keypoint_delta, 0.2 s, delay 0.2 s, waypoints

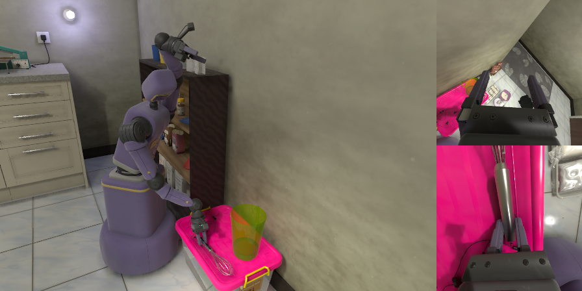R -50 945 1070, 20 92 -32, -85 1 -52, 20. L -71 102 1103, 84 27 -48, -34 -42 -84, 68. Camera 1219, 1 39 92, 100 -3 0

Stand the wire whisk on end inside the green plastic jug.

R500450482504500517519507531 L499500500
